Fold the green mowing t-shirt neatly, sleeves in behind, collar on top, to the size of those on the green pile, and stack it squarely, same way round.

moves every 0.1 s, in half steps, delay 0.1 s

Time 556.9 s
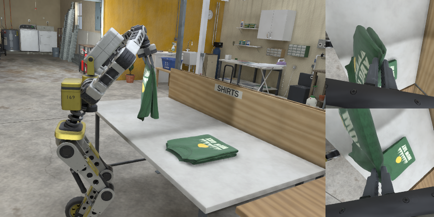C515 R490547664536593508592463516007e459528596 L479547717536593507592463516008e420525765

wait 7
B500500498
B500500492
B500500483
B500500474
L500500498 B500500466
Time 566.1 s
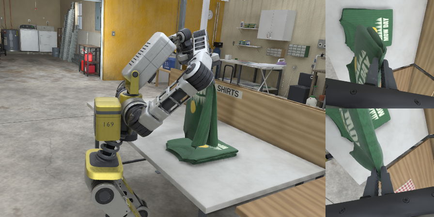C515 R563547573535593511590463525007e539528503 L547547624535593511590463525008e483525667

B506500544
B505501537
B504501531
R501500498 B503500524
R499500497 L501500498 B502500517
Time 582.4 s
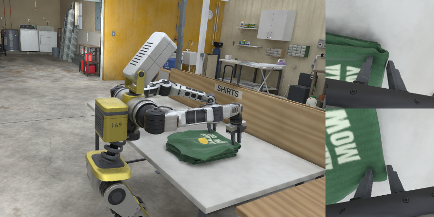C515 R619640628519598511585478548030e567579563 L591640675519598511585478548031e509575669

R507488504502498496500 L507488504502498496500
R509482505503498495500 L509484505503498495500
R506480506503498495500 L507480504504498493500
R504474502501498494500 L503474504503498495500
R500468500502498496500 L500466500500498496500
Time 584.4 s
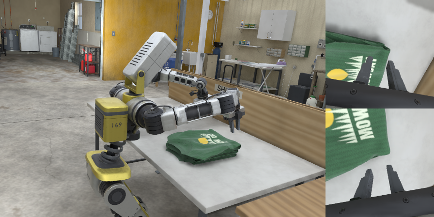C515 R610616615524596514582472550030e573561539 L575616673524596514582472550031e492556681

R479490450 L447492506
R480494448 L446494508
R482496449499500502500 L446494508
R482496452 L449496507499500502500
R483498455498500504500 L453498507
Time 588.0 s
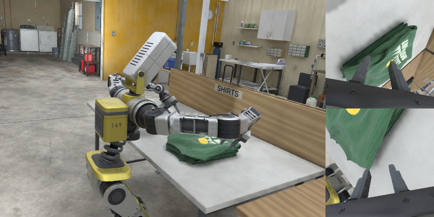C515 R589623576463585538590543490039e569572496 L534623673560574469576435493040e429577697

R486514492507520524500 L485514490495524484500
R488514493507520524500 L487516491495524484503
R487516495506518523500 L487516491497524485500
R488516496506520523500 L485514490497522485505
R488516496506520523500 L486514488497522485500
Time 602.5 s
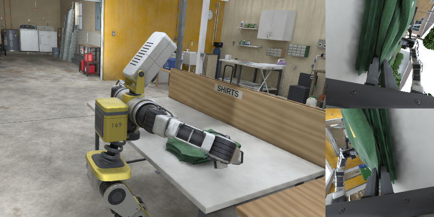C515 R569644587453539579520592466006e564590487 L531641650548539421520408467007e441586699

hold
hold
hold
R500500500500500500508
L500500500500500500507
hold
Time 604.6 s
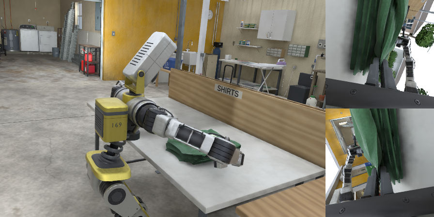C515 R569640588451530582516595475006e564591487 L531639649550529418516404475006e441588699

R498496504507502504500 L501496498
R498496504504504502500 L501498498496498498500
R498498504502504501500 L502500496
R497500505502504501500 L502500496498496499500
R498500508502506501500 L504500497498496499500
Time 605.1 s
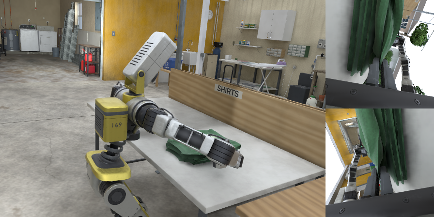C515 R568639589452524584513597479006e563593486 L531638649551524418513403479006e441589699

R498500508500506500500 L502498496498496499500
R496500507500506500500 L503498495
R495500509502506501500 L505500496498496499500
R494500511502506501500 L505500496
R494500511502506501500 L503500495498496499500
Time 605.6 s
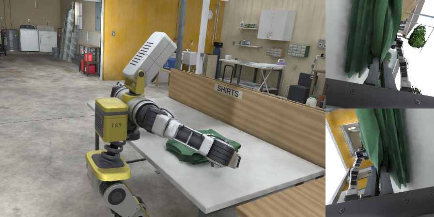C515 R567639591456523587511597479006e562593486 L532638648554523419513403481006e440589699

R493498512502506501500 L504500493
R493500512500506500500 L504500493500496500500
R492500514500504500500 L505498491
R492500514502504501500 L506500492498496499500
R492500516502506501500 L506500492
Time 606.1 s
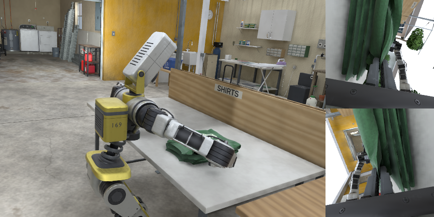C515 R566639594460523589509597480006e562594486 L533638646556522421513403482006e440590699

R490500515500506500500 L505500491498496499500
R489498517500506500500 L505498491
R491500518502506501500 L506500489
R491500518502506501500 L507500490500496500500
R491500518 L507500490498496499500
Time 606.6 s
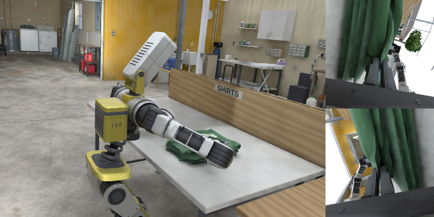C515 R563639598465521591508598480006e562596486 L535638644559521422513402483006e441591699

R489500517500504500500e506500510 L505498491
R491500518502504501500 L505500491498498499500
R492500514502504501500 L505500491
R492500511500504500500 L505500491500498500500
R494500511500504500500 L506500494500498500500
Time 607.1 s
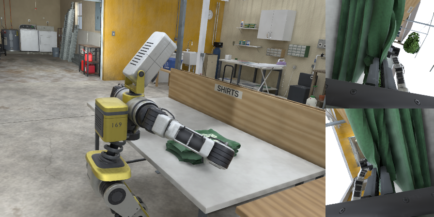C515 R561639603469520593507598481006e563597488 L536638641561520423513402485006e442592699

R494500511 L503500495
R496500507
R498500504 L501500498501498498500
hold
L500500500500500500500
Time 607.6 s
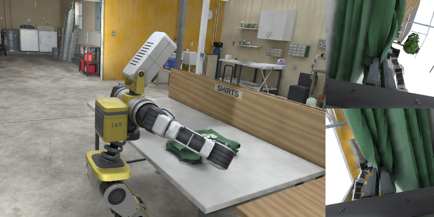C515 R560639605470520593506598481006e564598489 L537638640562520424512402484006e442592699

hold
hold
R500498500 L500498500
R500496500499502502500 L500494500497498501500
R500490500500502504500 L502490501496498503500
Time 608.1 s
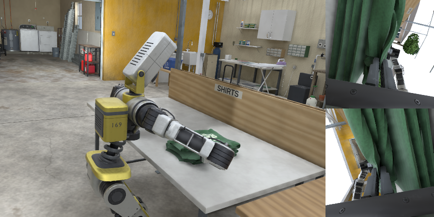C515 R560638605470520593506598481006e564598489 L537637640562520424513402485006e442592699

R500484500499500506500 L502486501495498504500
R502478501498500508500 L504482502494496506500
R501476503497502510500 L504478502494494508500
R503472504496502512500 L504474502493494510500
R504470502495502513500 L505470503490494510500
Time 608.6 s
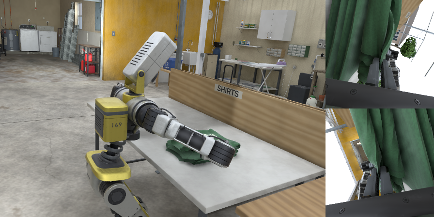C515 R560634605471520593499598479006e564595488 L538633640564520426518402490006e441590699

R504466502495502513500 L507468504490494510500
R505464503496502516500 L507466504490494510500
R507464504496502516500 L509466505489492512500
R507466504496502516500 L511466506489492512500e496478503
R506466506496502516500 L511466506489492512500
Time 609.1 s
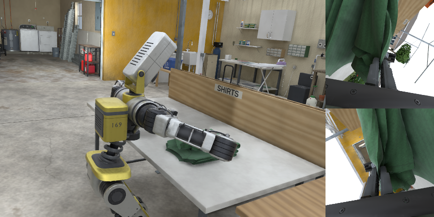C515 R561624606470520593485596475006e565589488 L540624642566520428529404501006e439587699

R508464506496502516500 L511466506489492512500
R510464507494504515500 L510466507489494512500
R511466506494504515500 L510466507489494512500
R512466507494506515500 L511466508490494510500
R513466509494506515500 L514466508490494510500
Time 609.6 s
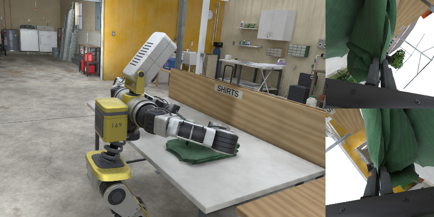C515 R564615607470520593471591471006e566583489 L543615643569520430539409512006e439582699

R515466510495506513500 L516466508489494512500
R516468508497506514500 L516468508489494512500
R518468509496506516500e504470509 L517468511489494512500
R517468511494506515500e505470512 L517468511487494511500
R518468512494506515500e503472511 L518468512488494510500
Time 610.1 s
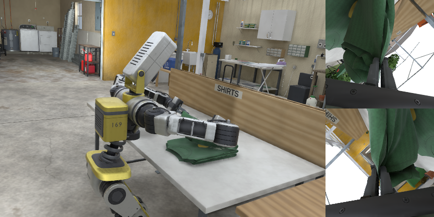C515 R568606610472521594457585469006e567577491 L547606646570521432548415523006e440577699

R518470512494506515500 L519470510489494512500
R521468511494506515500 L519470510489494512500
R519470510494506515500 L519470510490494510500
R518474512496506516500 L518474512490494510500
R520474513496506516500 L520474513489494512500
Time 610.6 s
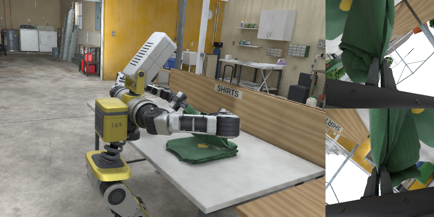C515 R573599613474522594444576467006e567570494 L552599649572521434555424534006e443572699

R520476513495506513500 L520474513489494512500
R523476512495506513500 L522474514489494512500
R522476514496506516500 L522476514490494510500
R524476515496506516500 L524476515488494510500
R524478515494506515500 L525476513487494511500
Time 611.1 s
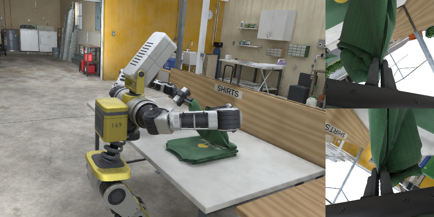C515 R579592617476523594432566467006e568565498 L558592653573523435560434545006e447567699

R526476514494506515500 L526476514489494512500
R526478514496506516500 L526480516490494510500
R526480516497506514500 L526480516490494510500
R524482515495506513500 L524482515490494510500
R524482515496506512500 L524482515490494510500e520478492
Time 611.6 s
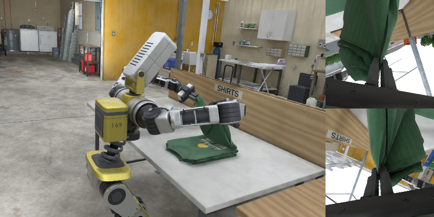C515 R586587621478524595422554468005e569560504 L564586657574524437564445554006e452562697

R523484512496506512500 L522484514491496509500e520480492
R518488512497504510500 L519488510492496507500
R516490508498504508500 L516490508493496505500
R511492508498502508500 L511492508495498504500
R511494506 L508494506498498504500
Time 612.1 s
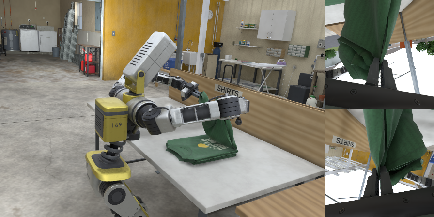C515 R591583624479525595416546470005e569556509 L569583660574524438565454560006e457558696

R507498504499502502500 L507498504
L504498502
L500500500497500501500
hold
L500500500
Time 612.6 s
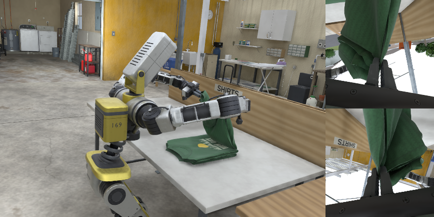C515 R592583625480525595415544470005e570556510 L571583660574525438566456561006e458558695

hold
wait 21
R501496498501498503500 L499498502
R503494495500498504500 L498494504497500501500
R505490491501500507500 L494490506495502502500
R507486488502500508500 L494486508492502502500
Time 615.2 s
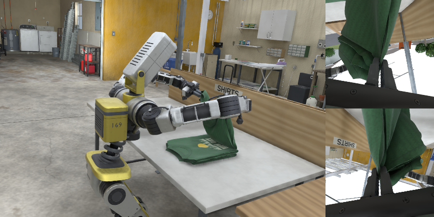C515 R592582624479525595415543470005e570556510 L570582661574524437566457562006e458558695

R509482482502498513500 L492482511488502505500
R511480479501496514500 L491478513486502506500
R510476476502496517500 L490478515484504505500e493512505
R511474474504498518500 L490476515482504504500e493514505
R513476475503498520500 L488476514481504506500e496508503
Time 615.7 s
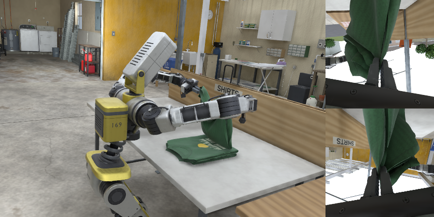C515 R595577619474520594411532469005e569556508 L568577664572519433569468564006e457558696

R512476477503496520500 L489474512480504508500
R508478481503496520500 L490478510480504508500
R507482483503496520500 L491482509481504506500
R504484484503496515500 L490484506486504504500
R499486481502496510500 L486486504491502504500
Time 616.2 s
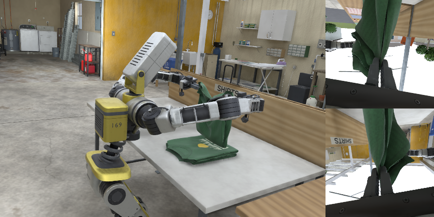C515 R598571613468512594407516466005e569557507 L565571667568511428573483566006e456560696

R492486480501496507500 L482486500494502503500
R488486480501496507500 L478488495494504503500
R484488478501496507500 L474488493494504503500
R481490476501496507500e494508474 L472488492494504503500
R479490475501496507500 L470488489495504502500
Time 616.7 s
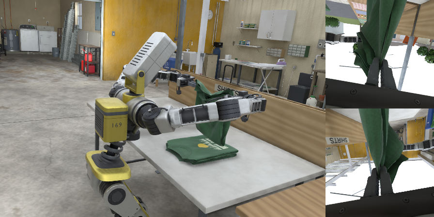C515 R595568608464509593408510463005e568557503 L560568666566509425575490565006e453560697

R476490476501496507500 L470490489495504502500e475516505
R474492477501496507500 L470492489494504503500
R476492478501496507500 L468494488492504502500
R476494478501496507500 L470494484492506502500
R474496481499496506500 L474496486494504503500
